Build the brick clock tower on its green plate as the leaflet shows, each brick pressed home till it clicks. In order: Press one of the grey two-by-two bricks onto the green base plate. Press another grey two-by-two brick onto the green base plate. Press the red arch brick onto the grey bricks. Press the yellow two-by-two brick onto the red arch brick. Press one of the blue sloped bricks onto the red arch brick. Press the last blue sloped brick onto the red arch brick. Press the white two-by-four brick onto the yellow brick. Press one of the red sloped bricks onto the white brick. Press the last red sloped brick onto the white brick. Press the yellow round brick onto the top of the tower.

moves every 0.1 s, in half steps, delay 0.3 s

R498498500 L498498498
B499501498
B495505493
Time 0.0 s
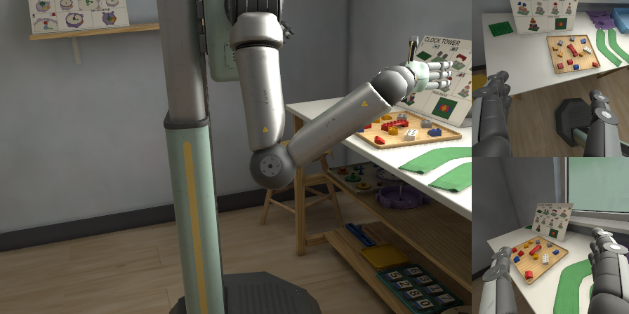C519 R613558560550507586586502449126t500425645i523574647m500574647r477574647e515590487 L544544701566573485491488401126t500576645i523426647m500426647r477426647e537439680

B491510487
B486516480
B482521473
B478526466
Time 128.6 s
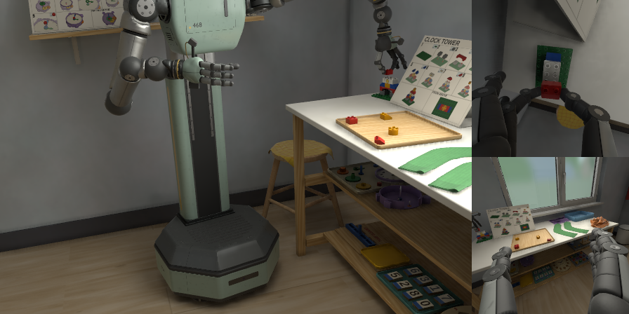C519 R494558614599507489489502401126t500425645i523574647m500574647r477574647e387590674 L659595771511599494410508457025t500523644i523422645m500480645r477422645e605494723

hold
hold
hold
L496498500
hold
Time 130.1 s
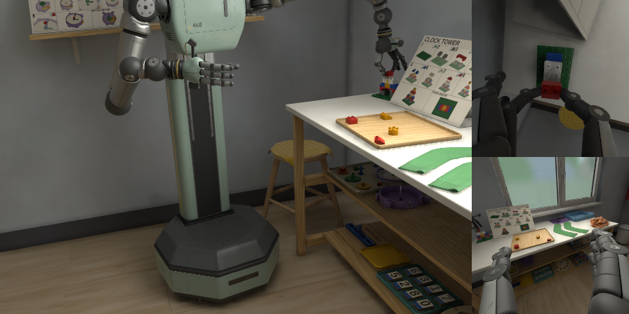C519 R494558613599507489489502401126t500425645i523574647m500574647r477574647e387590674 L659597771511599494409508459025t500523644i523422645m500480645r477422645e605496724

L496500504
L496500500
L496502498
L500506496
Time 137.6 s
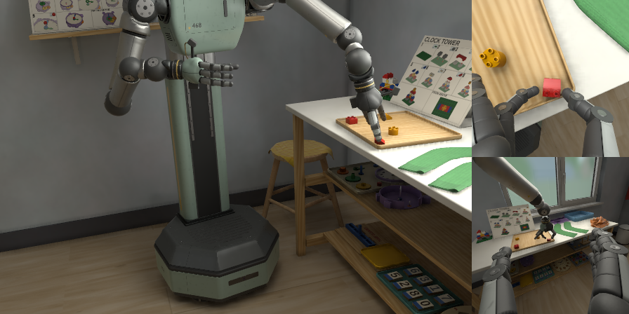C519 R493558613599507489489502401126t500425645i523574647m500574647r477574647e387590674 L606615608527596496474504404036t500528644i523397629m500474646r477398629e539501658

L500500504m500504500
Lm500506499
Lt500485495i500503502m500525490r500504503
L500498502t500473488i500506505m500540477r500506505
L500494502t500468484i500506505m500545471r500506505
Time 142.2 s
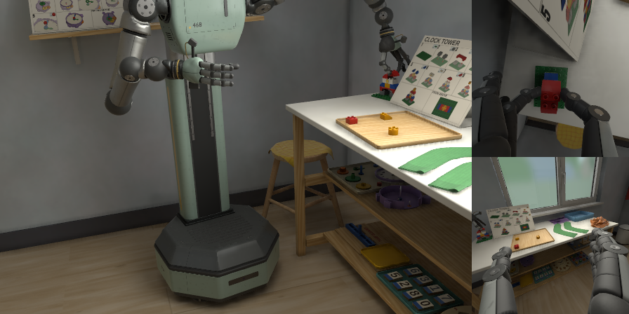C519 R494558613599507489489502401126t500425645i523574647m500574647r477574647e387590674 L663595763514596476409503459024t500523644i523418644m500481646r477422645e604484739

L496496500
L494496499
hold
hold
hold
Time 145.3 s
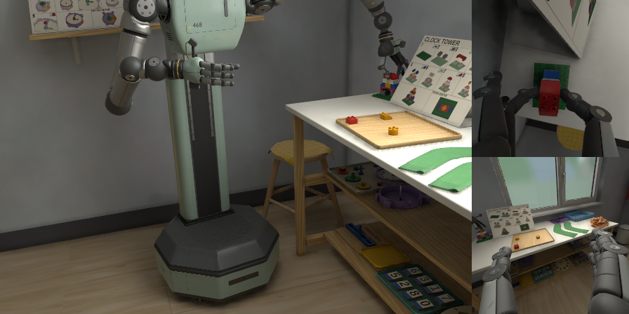C519 R494558613599507489489502401126t500425645i523574647m500574647r477574647e387590674 L662600764515596477409504459029t500523643i523418644m500476646r477422645e605487739

L477438488498502500500t500504501i500487491m500498500r500485490e484456478
L459430469494504497500t500501501i500490492r500488491e478450461
L443434452492506497500r500493494e471446449
L432448436490508497500i500497497
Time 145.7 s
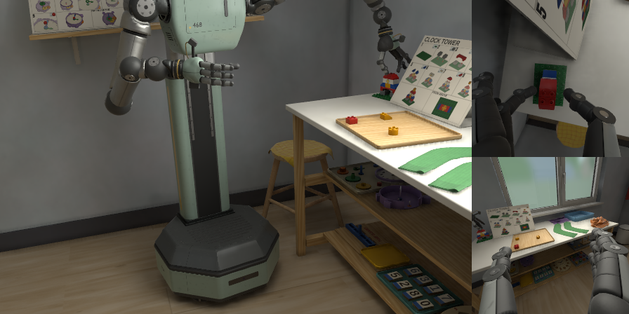C519 R494558613599507489489502401126t500425645i523574647m500574647r477574647e387590674 L661592763515596477409504460045t500531644i523407636m500469646r477408637e604483738

L431466428490508497500i500496496r500498498
L432480422490508497500i500496496
L436490417490508499500
L439498411490508499500r500499500e467478448
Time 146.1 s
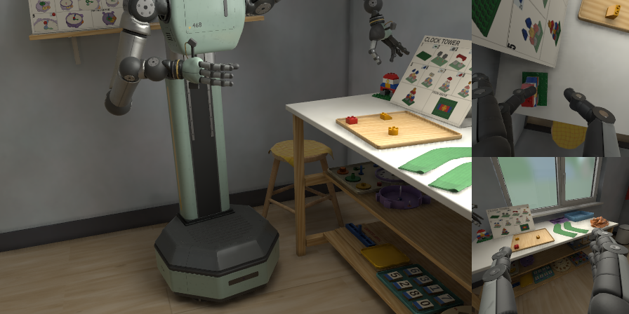C519 R494558613599507489489502401126t500425645i523574647m500574647r477574647e387590674 L648580751516594470407505464045t500532645i523401633m500469646r477399630e598472727

L445504410490506497500e469482452
L450508406490506497500e471488453
L455512409490508499500i500496496e473494455
L460518405490508499500e475500455
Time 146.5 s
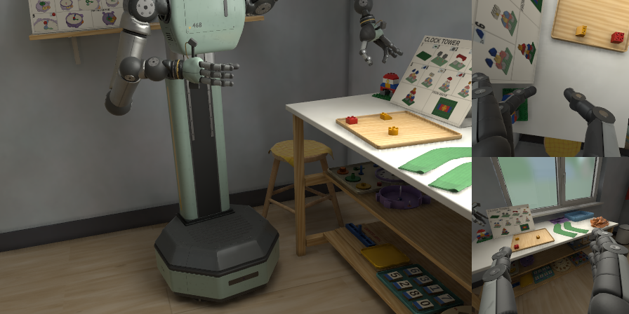C519 R494558613599507489489502401126t500425645i523574647m500574647r477574647e387590674 L636579732517591463405504469045t500532645i523402633m500469646r477397629e591466714

L464520404490508499500e475504455
L466522400490508499500e476506457
L472522403490506497500i500496496e478510459
L478524403490506497500e480514460
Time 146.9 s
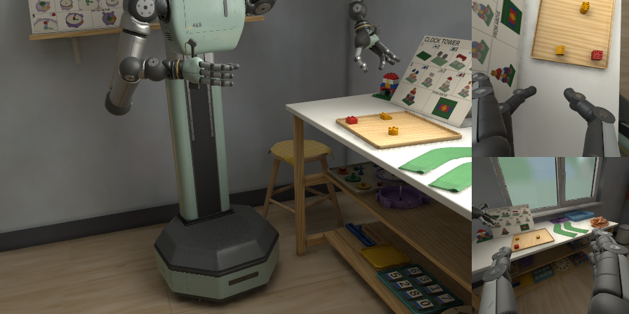C519 R494558613599507489489502401126t500425645i523574647m500574647r477574647e387590674 L627582711516588456404504473045t500532645i523402633m500469646r477397629e585464704

L481526399490508499500e482520462
L486528400490508499500e486524464
L490530402490506499500i500496496e488526465
L494530403490506497500e481540452
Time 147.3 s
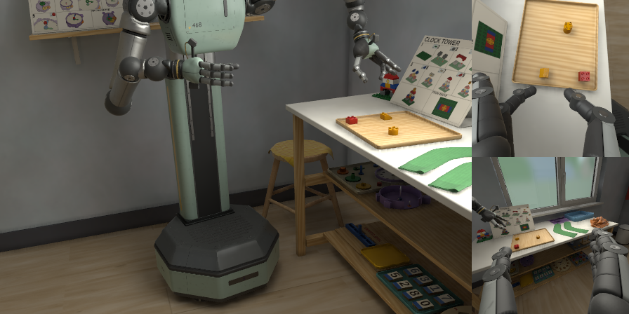C519 R494558613599507489489502401126t500425645i523574647m500574647r477574647e387590674 L621587688515585449402504478045t500532645i523402633m500469646r477397629e580466695

L496530401490506497500e467564432
L500532401490508499500e460582425
L503534400490508499500e457590431
L506538402490506499500i500496496e465582448
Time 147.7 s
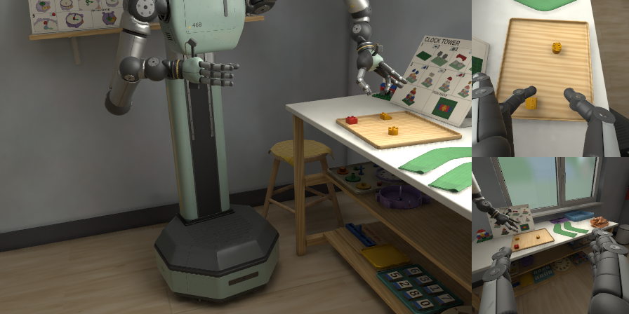C519 R494558613599507489489502401126t500425645i523574647m500574647r477574647e387590674 L620594666513581442402504483045t500532645i523403634m500469646r477397629e576473686

L510538407488506499500e472584461
L512534425488506497500e479580472
L510532441490506497500e490564485
L508522463494504499500i500496497e497546494
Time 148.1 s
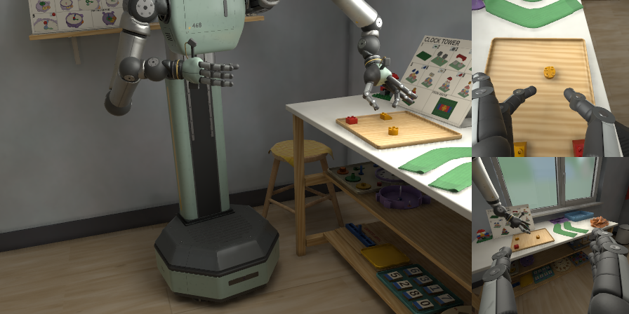C519 R494558613599507489489502401126t500425645i523574647m500574647r477574647e387590674 L621602644510576436401503488045t500532645i523403634m500469646r477397629e568491672

L506514483496502500500e498534496
L503508494e500518498
Li500496496
hold
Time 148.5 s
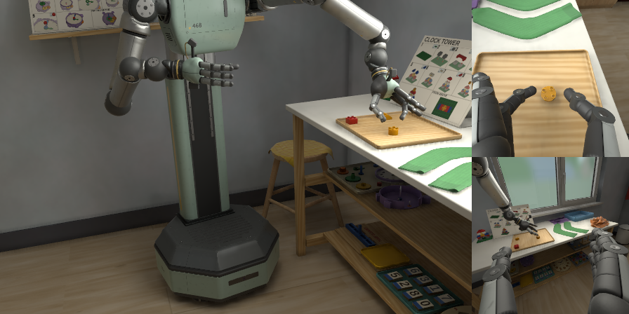C519 R494558613599507489489502401126t500425645i523574647m500574647r477574647e387590674 L624609632507573432400503492045t500532645i523402634m500469646r477397629e565505668

Li500496497
hold
hold
L500498504i500499499
hold
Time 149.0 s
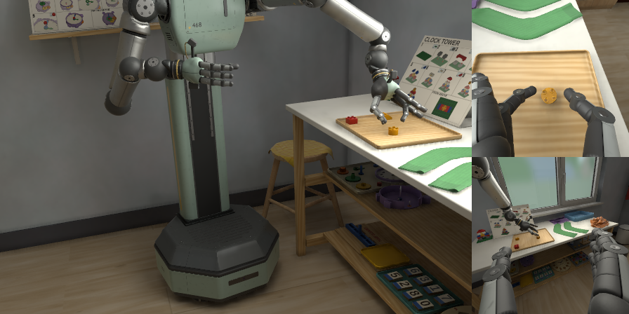C519 R494558613599507489489502401126t500425645i523574647m500574647r477574647e387590674 L624610632508572431400503492045t500532645i523401632m500469646r477397629e565507668

hold
L500498502
hold
hold
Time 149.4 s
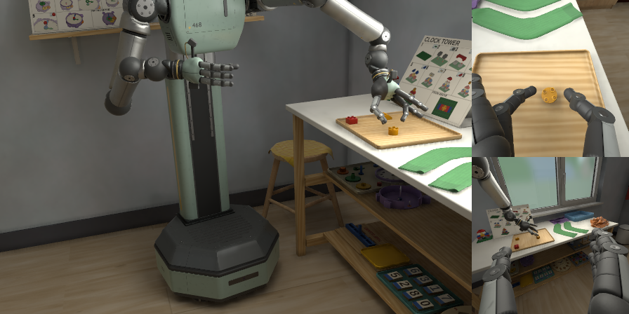C519 R494558613599507489489502401126t500425645i523574647m500574647r477574647e387590674 L624610632508572431400503492045t500532645i523398629m500469646r477397629e565507668

L500512502t500497500m500503500
L500524502498498500500t500496500m500504500e498528496
L500530502498496500500t500496500e490538495
L500528502t500496500m500504500e492536497
L498522502t500496500m500504500e498524500
L498510500t500496500
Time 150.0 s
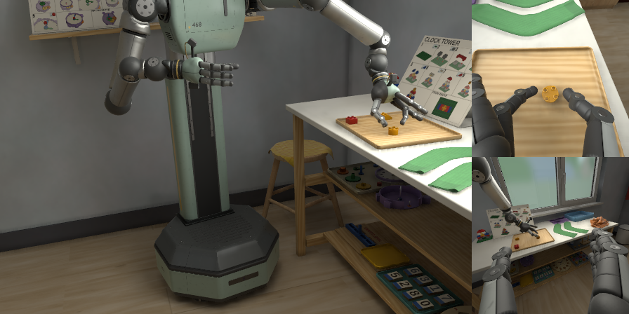C519 R494558613599507489489502401126t500425645i523574647m500574647r477574647e387590674 L624613632509572431400503491040t500529645i523398629m500472646r477397629e565510668

L500504502t500496500m500504500
Lt500496500m500504500
Lt500496500
Lt500495499m500508498
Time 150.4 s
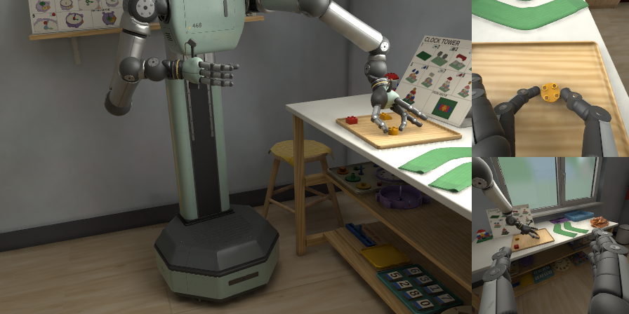C519 R494558613599507489489502401126t500425645i523574647m500574647r477574647e387590674 L624618632509572431401503490032t500525645i523398629m500476646r477397629e564515667

Lt500483493i500504504m500526489r500503503
L498496502t500472486i500506505m500542476r500506505
L500488502t500468483i500506505m500545472r500506505
L501474506t500468484i500506505m500545472r500506505
L502456516500496500500i500506505r500506505
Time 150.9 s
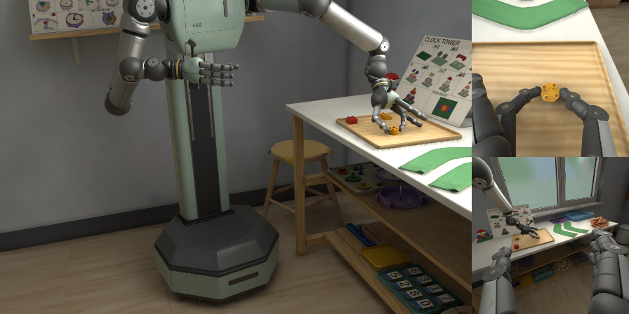C519 R494558613599507489489502401126t500425645i523574647m500574647r477574647e387590674 L624618632509572431401503490026t500522644i523399631m500479646r477398630e564515667

L507440533500490500500i500507505r500506505
L512432556500480500500t500470485r500506504e490448497
L520432577500470500500e494444499
L523442589500466500500i500504502r500503502e502450504
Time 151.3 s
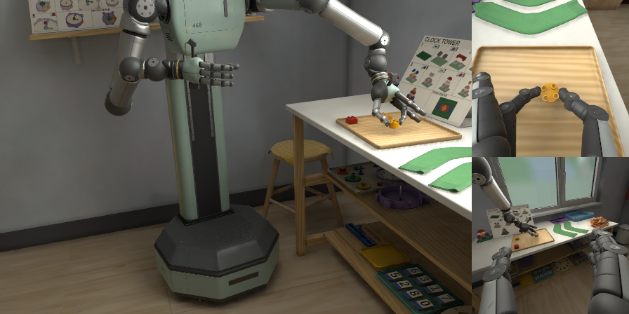C519 R494558613599507489489502401126t500425645i523574647m500574647r477574647e387590674 L625611635511572431401503488024t500521644i523406637m500479645r477406636e563511667

L526452597500466500500i500505503r500505503e515452514
L527462601500466500500e520458518
L527468601500466500500i500505503r500503502e520468518
L528474599500466500500r500503501
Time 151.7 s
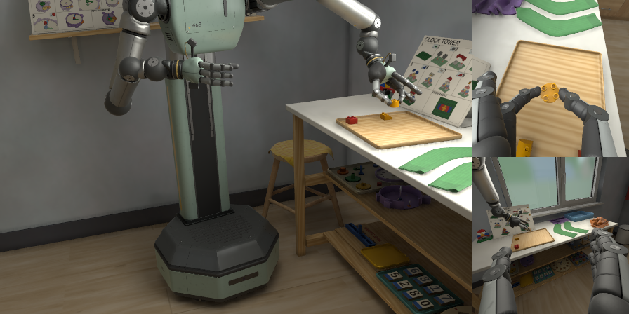C519 R493558613599507489489502401126t500425645i523574647m500574647r477574647e387590674 L629598651526572435406503466024t500521644i523412640m500479645r477411640e562500666

L527474603500466500500
L527478603500466500500
L527482603500466500500r500504502
L527486603500466500500e531490525
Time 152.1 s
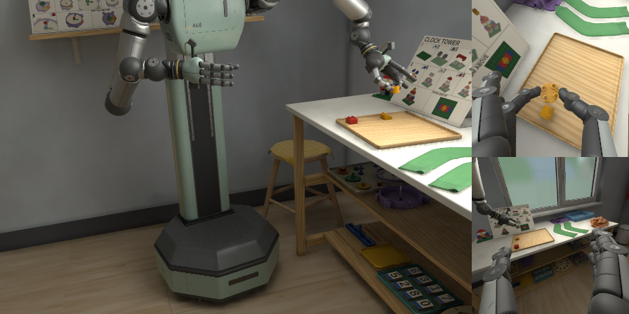C519 R494558613599507489489502401126t500425645i523574647m500574647r477574647e387590674 L636591674542572444418504443024t500521644i523417643m500479645r477416643e566492671

L527486603500466500500r500505502
L529488606500466500500
L529490606500466500500
L527492603500466500500e526516519
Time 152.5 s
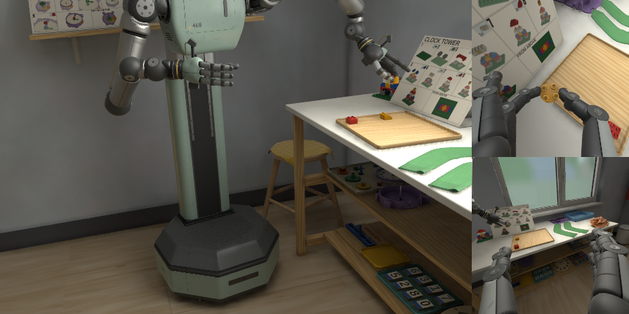C519 R494558613599507489489502401126t500425645i523574647m500574647r477574647e387590674 L642588696554572456435503424024t500521644i523418644m500479645r477420644e573490676

L527494603500466500500e524522517
L529496604500466498500e526518521
L529498604500466498500e524510523
L529500604500466500500
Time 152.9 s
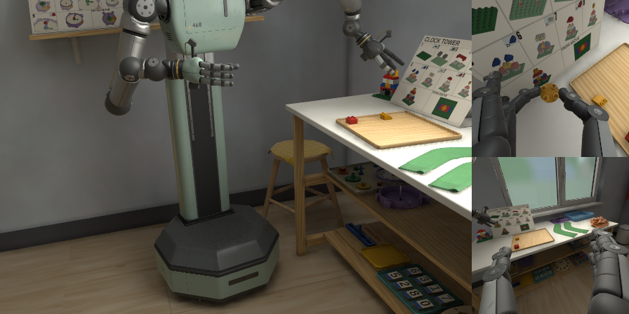C519 R494558613599507489489502401126t500425645i523574647m500574647r477574647e387590674 L649586720563572472457503410024t500521644i523418644m500479645r477422645e580491681

L529502604500466500500
L527504603502464500500
L527506601502464500500e522514524
L523510587500468500500e518508524
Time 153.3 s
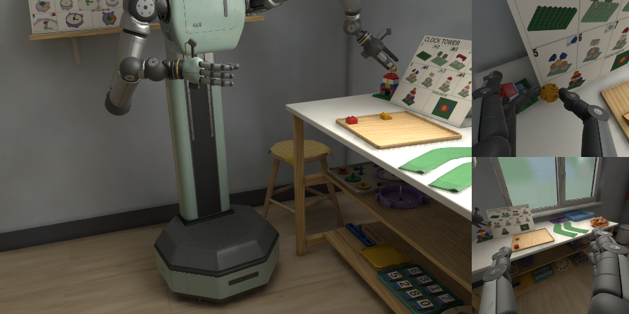C519 R494558613599507489489502401126t500425645i523574647m500574647r477574647e387590674 L656586743569572488481503402024t500521644i523418644m500479645r477422645e587494688

L517514566500472500500e514510518
L512514541500478498500
L504510521502486498500
L499504508
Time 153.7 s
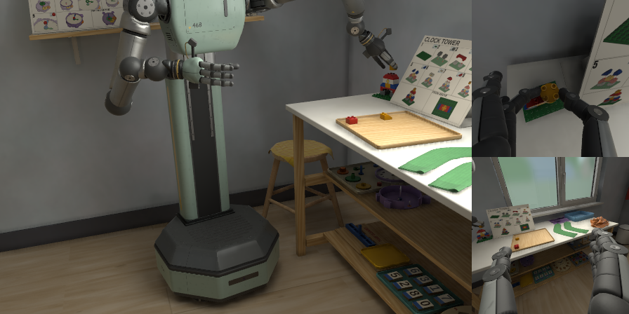C519 R494558613599507489489502401126t500425645i523574647m500574647r477574647e387590674 L661589763569572506506503400024t500521644i523418644m500479645r477422645e592497694

L498500502500498500500
hold
hold
hold
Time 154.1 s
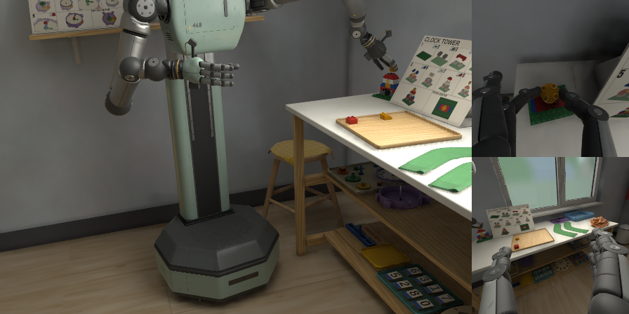C519 R494558613599507489489502401126t500425645i523574647m500574647r477574647e387590674 L663591768569572512514503401024t500521644i523418644m500479645r477422645e593499695

hold
L494498499
L494498499
hold
hold
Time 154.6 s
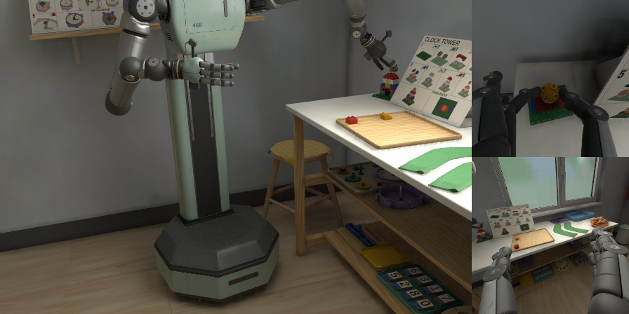C519 R494558613599507489489502401126t500425645i523574647m500574647r477574647e387590674 L663591768569572512515503401024t500521644i523418644m500479645r477422645e593499695

L492500499502498500500
L486502497504496502500
L486504497504498502500
L492506497
L498504500
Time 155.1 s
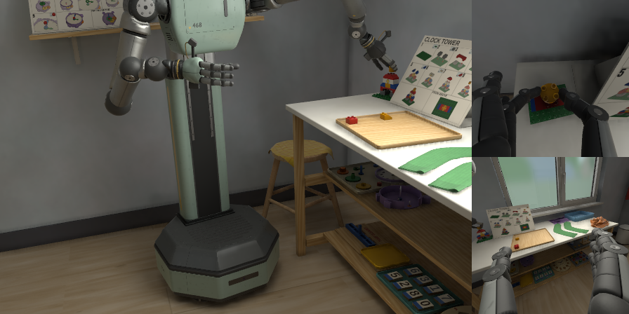C519 R494558613599507489489502401126t500425645i523574647m500574647r477574647e387590674 L662591767568572513515504401024t500521644i523418644m500479645r477422645e592499694

L502500500
L500500504
L495500506
L494504503
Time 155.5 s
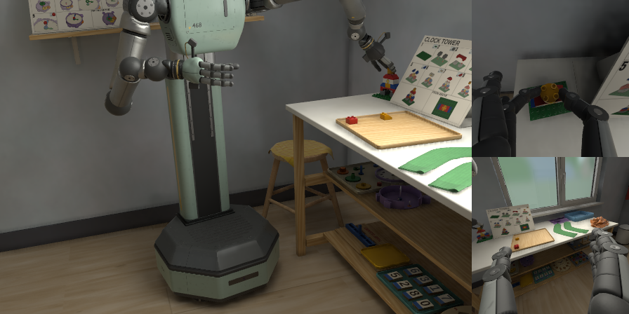C519 R494558613599507489489502401126t500425645i523574647m500574647r477574647e387590674 L661593767567572515516505401024t500521644i523418644m500479645r477422645e591500692

L492510499
L494520499
L498530500
L498526500
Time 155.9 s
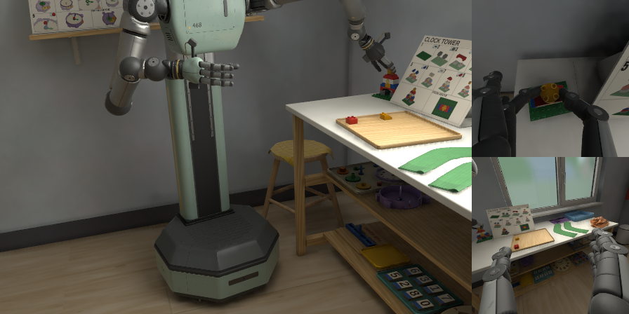C519 R494558613599507489489502401126t500425645i523574647m500574647r477574647e387590674 L660593767568572515516505401024t500521644i523418644m500479645r477422645e592500693

L498526500
hold
hold
L498514500t500484494m500526490
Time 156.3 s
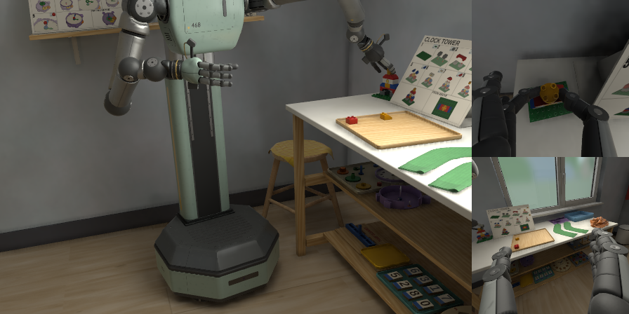C519 R493558613599507489489502401126t500425645i523574647m500574647r477574647e387590674 L660594767569571515516506401024t500520643i523418644m500479645r477422645e592502692

L498506500t500501500m500501500
L498502500m500500501
L498498500m500501500
Lt500501500m500501500
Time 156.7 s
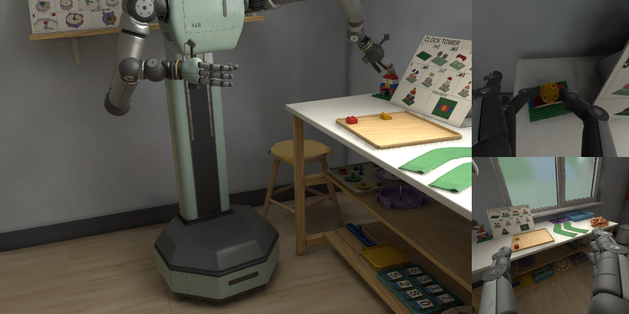C519 R493558613599507489489502401126t500425645i523574647m500574647r477574647e387590674 L660594767568572515516506401025t500521643i523418644m500478646r477422645e591502692

L500492502m500501499e500492502
L498480502500500496500t500505500i500499499m500497499r500498499e498484500
L494462501499500494500t500511501i500489493m500491500r500488494
L478432498497500490500t500516501i500485490m500487500r500483491
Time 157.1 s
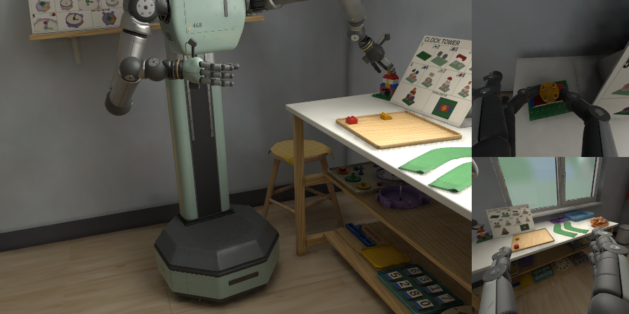C519 R494558613599507489489502401126t500425645i523574647m500574647r477574647e387590674 L660594767567572515516506401029t500523643i523418644m500476646r477422645e591501692

L458414496498500486500t500515501i500484489m500487501
L433430491498500486500t500514501i500489491m500488501r500487491
L417458489496500485500t500513500i500493494m500488500e478468484
L433484491497502490500t500510500m500490500r500494495
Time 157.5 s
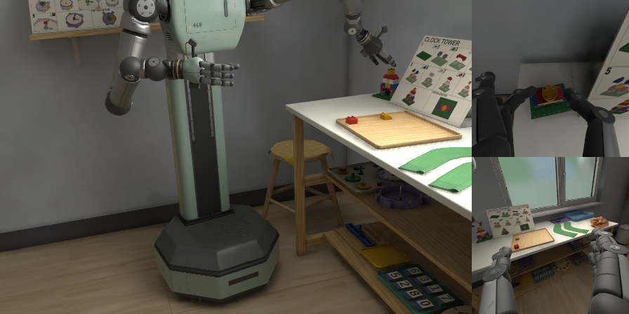C519 R494558613599507489489502401126t500425645i523574647m500574647r477574647e387590674 L658584766571569514516504401049t500533644i523407637m500467646r477410639e590496691

L458500496499502494500t500507500i500497498r500496496
L480506498r500497497
hold
hold
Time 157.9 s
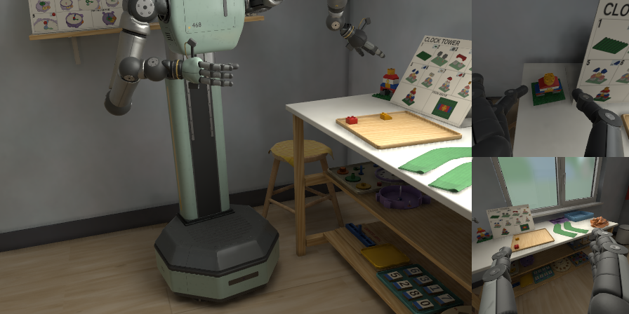C519 R493558613599507489489502401126t500425645i523574647m500574647r477574647e387590674 L643576764577562513516501401075t500547645i523399630m500454647r477400632e585489687

Lr500497498
hold
Lr500496497
L498498504r500498498
L500498504
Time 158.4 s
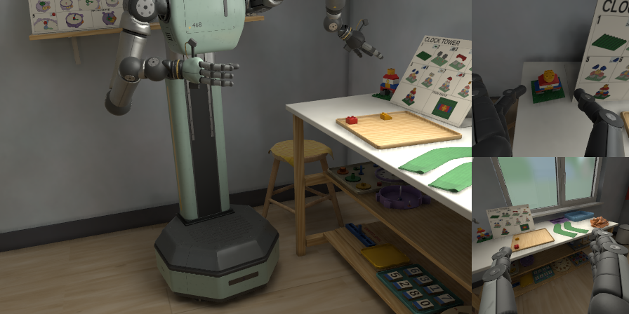C519 R494558613599507489489502401126t500425645i523574647m500574647r477574647e387590674 L642576763578562513516500401079t500549645i523397629m500452647r477401632e585490687

hold
Lr500498498
Lr500497497
hold
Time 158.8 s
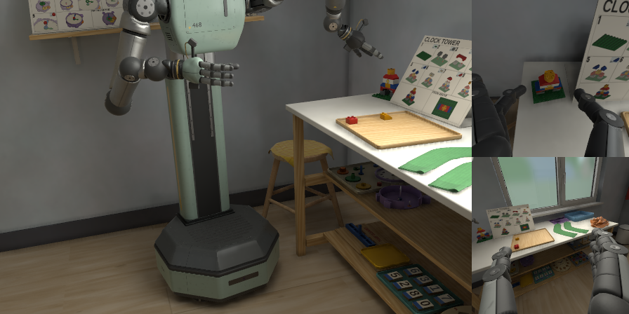C519 R494558613599507489489502401126t500425645i523574647m500574647r477574647e387590674 L642576764578562513516500401079t500549645i523397629m500452647r477399631e585490687

hold
hold
hold
hold
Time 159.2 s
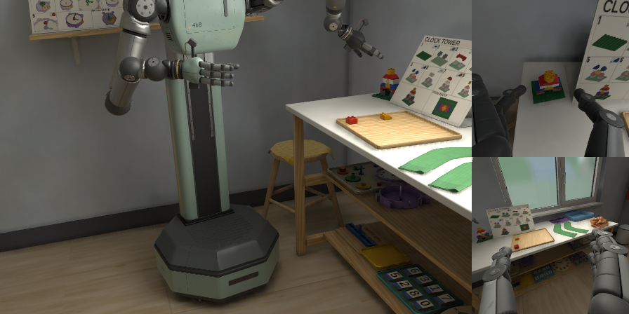C519 R494558613599507489489502401126t500425645i523574647m500574647r477574647e387590674 L642576764578562513516500401079t500549645i523397629m500452647r477400631e585490687

hold
hold
hold
hold
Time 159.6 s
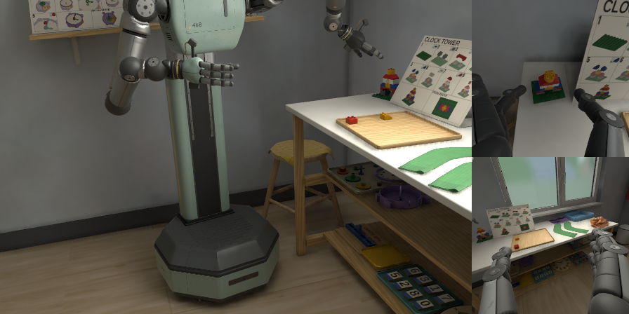C519 R494558613599507489489502401126t500425645i523574647m500574647r477574647e387590674 L642576764578562513516500401079t500549645i523397629m500452647r477400631e585490687

done
